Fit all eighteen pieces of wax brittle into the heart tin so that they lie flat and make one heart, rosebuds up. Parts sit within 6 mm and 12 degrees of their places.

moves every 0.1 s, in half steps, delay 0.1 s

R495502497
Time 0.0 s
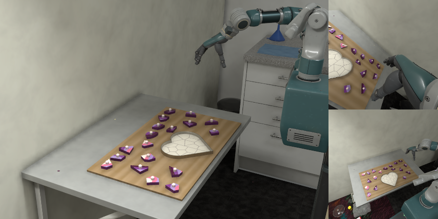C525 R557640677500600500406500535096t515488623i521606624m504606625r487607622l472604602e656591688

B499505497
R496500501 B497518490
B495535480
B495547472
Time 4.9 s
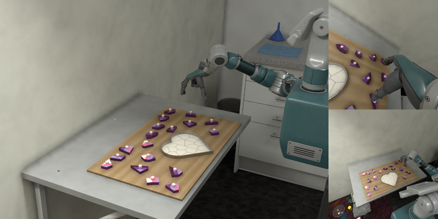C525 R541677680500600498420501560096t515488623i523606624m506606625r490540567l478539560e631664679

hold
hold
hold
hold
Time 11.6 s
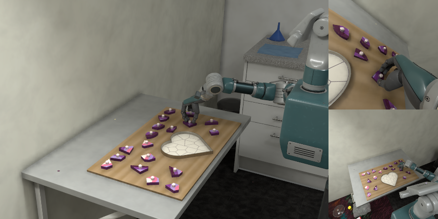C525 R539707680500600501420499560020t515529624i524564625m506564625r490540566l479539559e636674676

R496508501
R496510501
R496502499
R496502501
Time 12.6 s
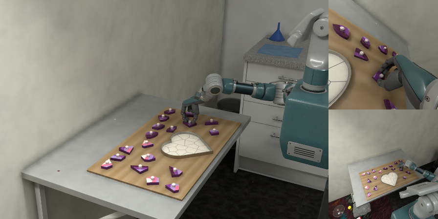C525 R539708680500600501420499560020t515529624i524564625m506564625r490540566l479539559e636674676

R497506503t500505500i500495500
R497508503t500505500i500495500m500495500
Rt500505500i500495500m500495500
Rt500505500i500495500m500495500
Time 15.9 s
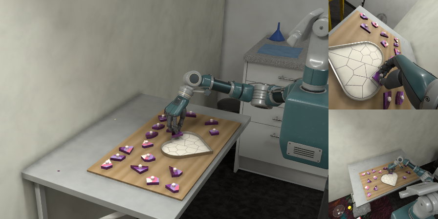C525 R523703646500600501432501426006t515536624i524557625m506557625r490543556l478542550e611676671

R495502503500500500500
Rt501508498i498495498
R494502500
hold
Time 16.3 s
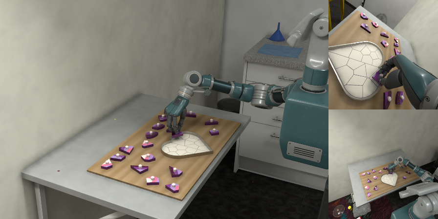C525 R523703646500600501432501426006t515536624i524557625m506557625r490543556l478542550e611675671

hold
hold
R495506503499502498500
R495510503497504495500
R493512502
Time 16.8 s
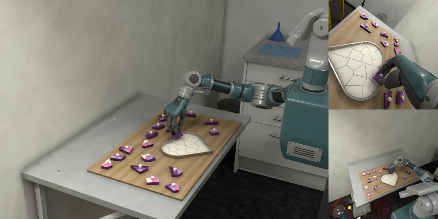C525 R523704646501600500432501427006t515536624i523557625m506557625r490543556l478542550e611676671

R494514500
R496514501500502500500
R495514503
R493514502
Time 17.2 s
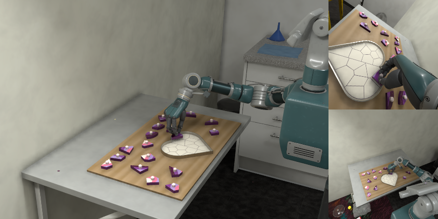C525 R523706646502600500431501428006t515536624i523557625m506557625r490543556l478542550e611676670

R493514502
R494510500
hold
hold
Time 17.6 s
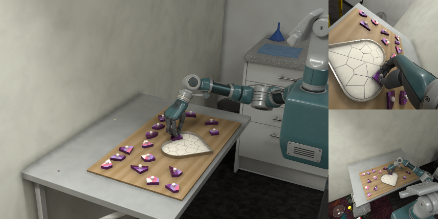C525 R523707646502600500431501428006t515536624i523557625m506557625r490543556l478542550e611677670

hold
hold
R494504500
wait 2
R494506500t500504499i500498500m500499500
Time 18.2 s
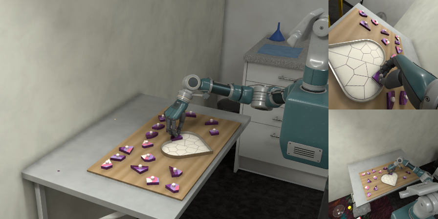C525 R523707646502600500431501428006t515536624i523557625m506557625r490543556l478542550e611677670

R496508501t500501500i500499500m500500501
R496508501t500499500i500501500m500501500
Rt500498500i500502500m500502500
Rt500498500i500503500m500503500
R496504501t500497500i500503500m500503500
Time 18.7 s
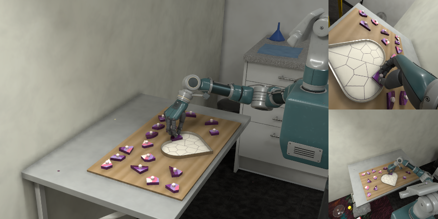C525 R523707646502600500431501428009t515535624i523559625m506558625r490543556l478542550e611677670

R496496501t500494500i500506500m500505500r500498504l500499503
R495488503t500494500
R494478507500504500500t500496500i500502500r500498507l501498506
R492474514500506500500t500499500l500499503
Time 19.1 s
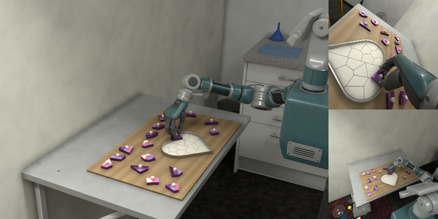C525 R523705646502600500431501428020t515529624i523564625m506563625r490541559l478541553e611676670

R485478533500514500500t500501500m500501500
R477486554500524500500r500500502l500500502
R470496579502534501500r500500502
R466500596502542501500r500500502
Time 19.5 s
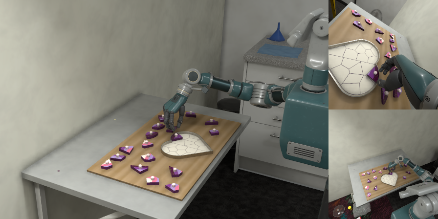C525 R520701654502600499422501437020t515529624i523564625m506564625r490541564l478540557e610674671

R464504604502544501500r500500502l500500502
R462504604501546502500e522480516
R461504606501546502500
R464504604504546501500l501499501
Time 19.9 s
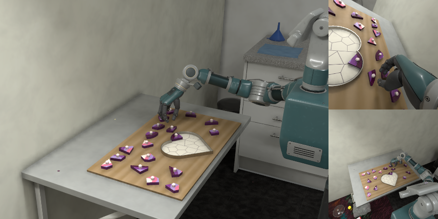C525 R515701672501600500408501460019t515529624i523564625m506564625r490541566l478540559e609671672

R465510590504540501500
R469518575502532501500
R478520552501522502500
R485518531501514502500
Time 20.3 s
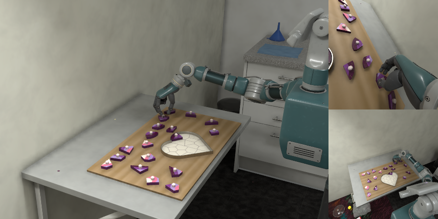C525 R509703692501600500401501490019t515529624i523564625m506564625r490541566l479539560e603669670

R490512516502506501500
R492508508
hold
hold
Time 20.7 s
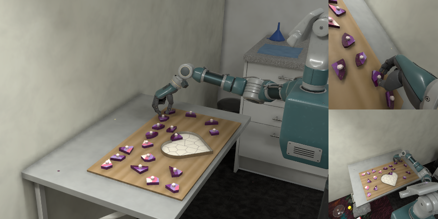C525 R508704694500600501400500494019t515529624i523564625m506564625r490541566l479539560e602669670

hold
R497512505
R497520505500502500500
R497522505
R495518503t500503500i500498500m500498500
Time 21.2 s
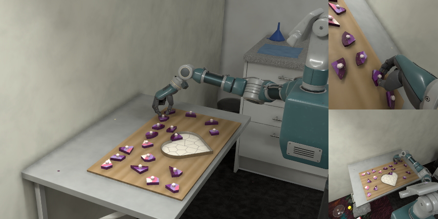C525 R508706694500600501400500494019t515529624i523564625m506564625r490541566l479539560e603670670

R495516503t500505500i500495500m500495500
R493512504
Rt500505500i500495500m500495500
Rt500505500i500495500m500495500
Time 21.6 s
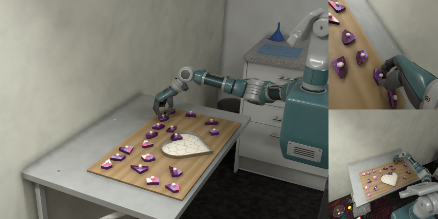C525 R508708694500600501400500494012t515533624i523559625m506560625r490541566l479539560e603670670

Rt500505500i500499500m500495500
R495512503t500500499i500501500m500495500
R495512503t500504499i500497499m500499499
Rt501508497i499494498m500498498r500500498l500501498
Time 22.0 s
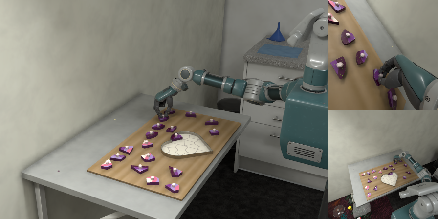C525 R508708694500600501400500494008t515535625i524558626m506556626r490541566l479539560e603670670

Rt501510497i499493498m500498498r500500497l501500497
Ri499495498m500497498l501500497
Rr500500497l501500497
Rr500500497
hold
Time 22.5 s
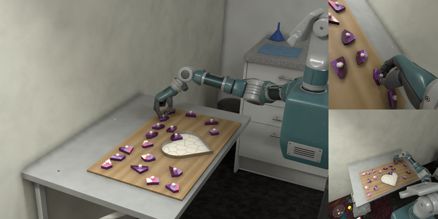C525 R508708694500600501400500494006t515536624i524557625m506556625r490540563l479539556e603670670

R493506502r500500497l500500498
R493498502
R494488500
R499472498500498500500r500501497l500501498
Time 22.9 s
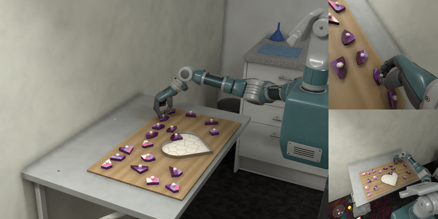C525 R508707694500600501400500494005t515536624i524557625m506556625r491540559l479539554e603670670

R503464488500496500500
R515466467500492500500
R528476443498486499500
R543488416498478499500t501508498r499501499l500501499e594504529
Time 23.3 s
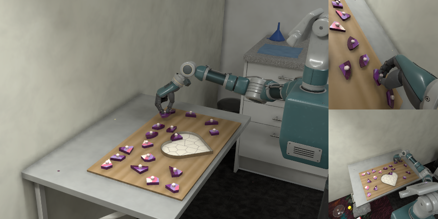C525 R512700687500600501401500489005t515536624i524557625m506556625r491541557l479540552e608669672

R553496396498474499500
R560502384498472499500
R560502384498472499500
R553506396498474499500
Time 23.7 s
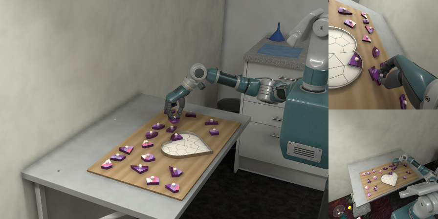C525 R524699665500600501405500470005t515536624i524557625m506556625r490542556l478541551e621672675

R541512416499478498500
R525522445499486498500
R513528468498492499500
R504522486
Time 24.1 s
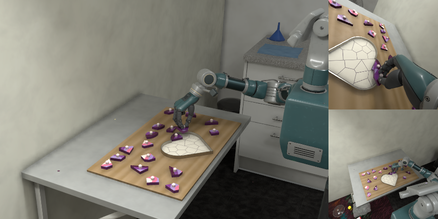C525 R531702652500600501408501460005t515536624i524557625m506556625r490542556l478541551e626673675

R499512498
hold
hold
hold
R496504501499502498500
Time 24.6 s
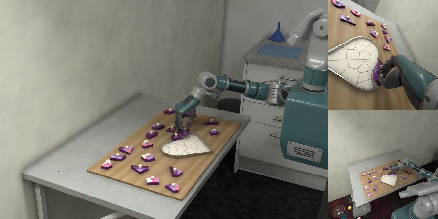C525 R532703652500600501409500459005t515536624i524557625m506556625r490542556l478541551e627674675

R495506503497506495500
R495508503497508495500
R495512503
R495514503
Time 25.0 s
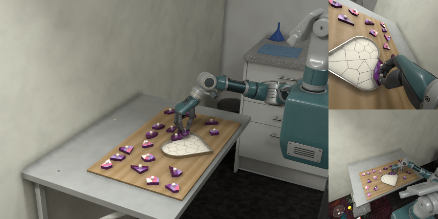C525 R532704652502600499407502463005t515536624i524557625m506556625r490542556l478541551e627674675

R493514502
R493514502
R494514500
R496512501
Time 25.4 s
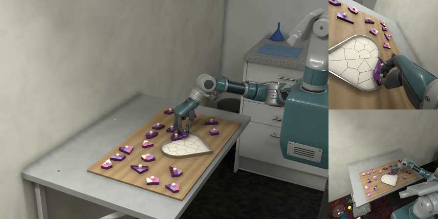C525 R531707652502600499407502463005t515536624i524557625m506556625r490542556l478541551e627675675

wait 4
R495504503t501506498i499496499r500501499
R495506503t500502500i500499500m500499500r500501500
R496508501t500499500i500501500m500501500r500499500
Rt500499500i500502500m500502500r500499500
R496506501t500498500i500503500m500502500
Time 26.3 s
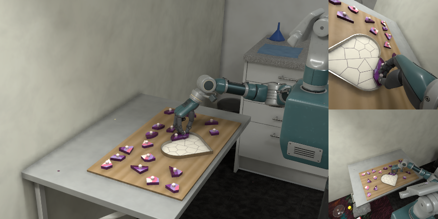C525 R531707652502600499407502463008t515535624i524558625m506557625r490541556l478541551e627675674

R496504501t500497500i500503500m500503500
R496496501t500494500i500506500m500506500r500500502l500499501
R496486501t500494500i500506500m500506500r500499504l501498503
R490476499500504500500t500496500r500501505l500498505
R483474493500508500500t500499500i500501500r500499506
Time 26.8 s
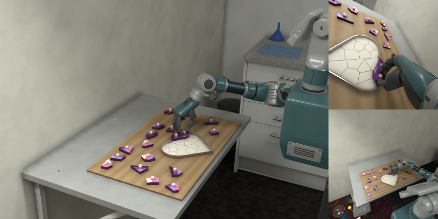C525 R531705652503600499407502464021t515529624i524565625m506564625r490541560l479539554e626674675

R463478482500516500500l500500502
R444486470502528499500r500498503l501500502
R419496455502540499500r500500502
R401500444502550501500r500500502
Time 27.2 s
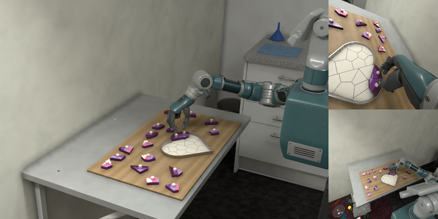C525 R524701647503600500403503477021t515529624i524564625m506564625r490540564l479539557e620675674

R392504440502556501500l500500502
R392502440502558501500
R392502438503556503500
R392504438503556503500l500500501
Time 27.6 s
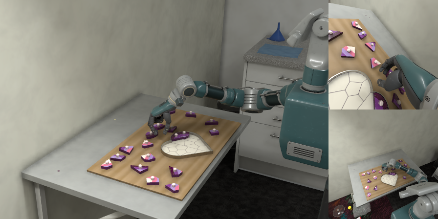C525 R503701635502600499401502515021t515529624i524564625m506565625r490540566l479539559e599678664

R391504437502556501500e401486421
R392506440502556501500e403478414
R403512445504550501500e420478414
R421522454502540501500e440484424
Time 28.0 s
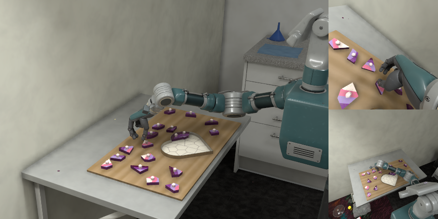C525 R480701622501600500416501555021t515529624i524564625m506565625r490540566l478539560e572675640

R444522470501528502500
R465520484501516502500
R481514493
R488508497500502500500
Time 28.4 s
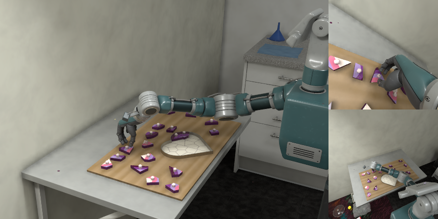C525 R473704618500600501424499566021t515529624i524564625m506565625r490540566l478539560e566673631

hold
hold
hold
R494512500
R494520500500502500500
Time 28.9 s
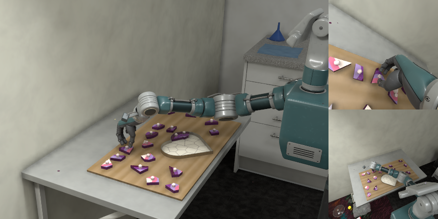C525 R473705618499600501425499566021t515529624i524564625m506565625r490540566l478539560e565673630

R494524500
R492520500t500503500i500498500m500498500
R492516500t500505500i500496500m500496500
R492512498
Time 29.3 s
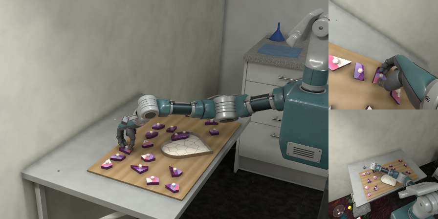C525 R473708618499600501425499567017t515531624i524563625m506563625r490540566l478539560e566674630

Rt500505500i500496500m500496500
Rt501504500i500496500m500496500
Rt501504500i500496500m500498500
Rt500504500i500495500m500501500
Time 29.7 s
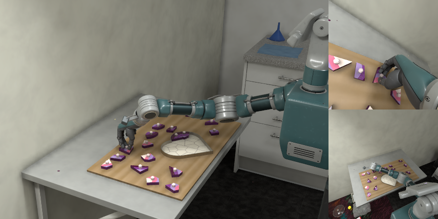C525 R473708618499600501425499566008t515535624i524558625m506559625r490540566l478539560e566674630

R494512500t500499500i500495500
Rt500499500i499497500
Rt501504499i499499499m500497499
Rt501509497i499498498m500495498r500500497l501500498
Rt501510497
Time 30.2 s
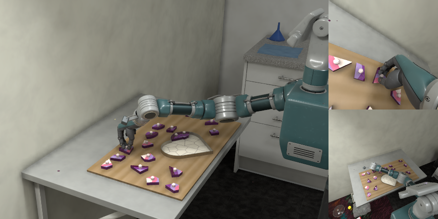C525 R473708617499600501425499566007t514536624i524555625m506560625r490540566l479539559e566674630

Rt501508498i499497499r500500497l501501497
Rr500500497l501500497
R493510502r500500497
Ri499496499r500500497l500500498
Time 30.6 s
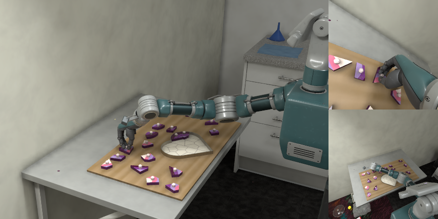C525 R473708617499600501425499566005t515538624i524555625m506560625r490540562l479539556e566674630

R493508502
R493500502r500501497l500500498
R495490503
R499472502i499497499l500501498
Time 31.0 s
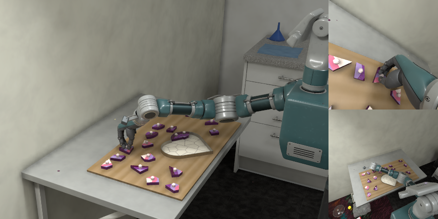C525 R473707618500600501425499567005t515537624i524555625m506560625r491540558l479539553e566674630

R509462505500498500500
R530466512500496500500r499501499l500501499
R552476520500494500500
R581488530501492498500e568526585
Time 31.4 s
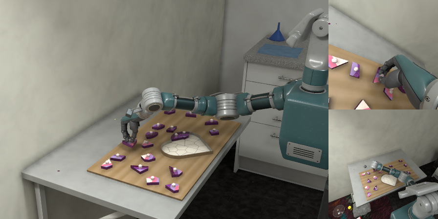C525 R478700620499600501424499565005t515537624i523555625m506560625r490541557l479540552e567673634

R599496539501490498500r500501499l500501499e587528594
R611502542501488498500e599528593
R611504542499488498500e605524586
R611504540499488498500e609516581
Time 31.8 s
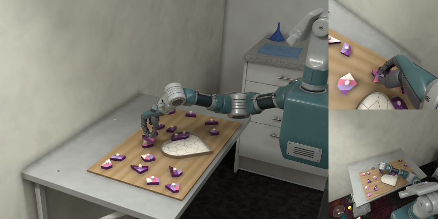C525 R499698627499600501420498560005t515538624i523554625m506560625r490542556l478541551e582679650

R609504540499488498500t500507498m500495499r500501499
R596506536501490498500m500494498
R577512529501492498500t499506498
R549522517499494498500
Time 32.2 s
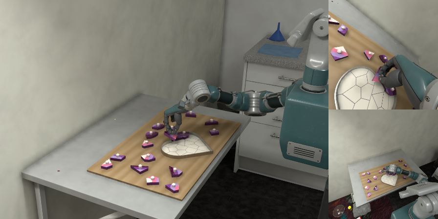C525 R522699636499600501415499553002t515539624i523553625m506559625r490543556l478542551e606682665

R526528511
R509524505
hold
hold
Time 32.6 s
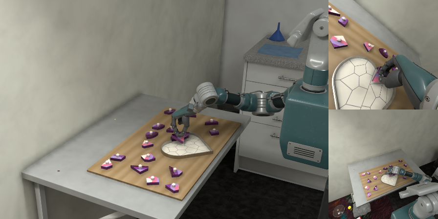C525 R527703637500600501414500552002t515539624i523553625m506559625r490543556l478542551e611683667

hold
hold
R496504499501494498500
R494504498499486496500
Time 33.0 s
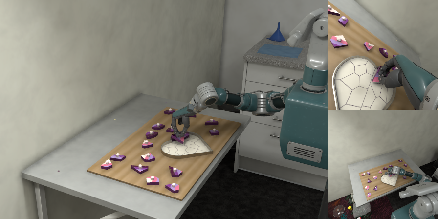C525 R527703637500600501414500551002t515539624i523553625m506559625r490543556l478542551e611683667

R494502498498482493500
R494502498496480493500
R495504497498484493500
R497506497
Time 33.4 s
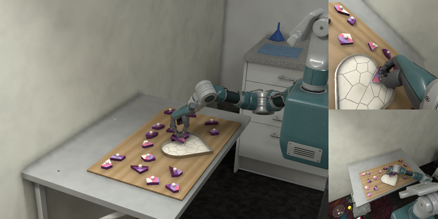C525 R526703637505600499408505539002t515539624i523553625m506559625r490543556l478542551e612681668

R496508499
R496512501t498506498m500493497
R496514501
R495516503
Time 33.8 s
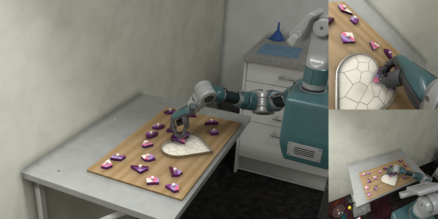C525 R526705637505600499408505539002t515539624i523552624m507559625r490543556l478542551e612682667

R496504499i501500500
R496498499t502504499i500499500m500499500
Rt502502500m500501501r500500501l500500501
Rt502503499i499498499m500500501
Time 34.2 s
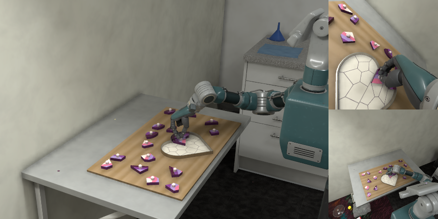C525 R526705637505600499408505539000t514543623i523552625m506555624r490543556l478542552e612682667

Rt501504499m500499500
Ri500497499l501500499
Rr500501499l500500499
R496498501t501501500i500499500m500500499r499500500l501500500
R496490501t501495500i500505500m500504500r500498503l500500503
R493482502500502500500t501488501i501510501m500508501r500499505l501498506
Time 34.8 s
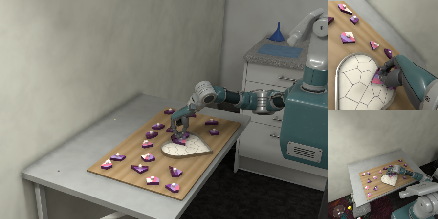C525 R527703637505600499408505539000t515543623i523553625m506556624r490542557l478542552e612681668

R490476508500506500500t500487502i501511501m500509502r500498508l501498507
R480476521502516501500t500490501i500508501m500506501
R469482539502530501500r500499504l500499503
R452494562503548503500r500500502
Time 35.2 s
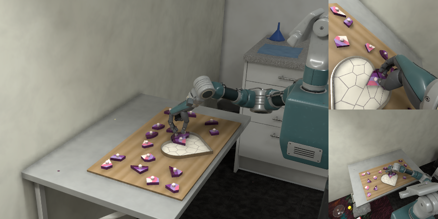C525 R524699641505600500413505549019t515530624i524564626m507564625r490540565l479539559e608680667

R439500581503564503500
R432504591503572503500
R431504595503574503500
R435514588505570503500
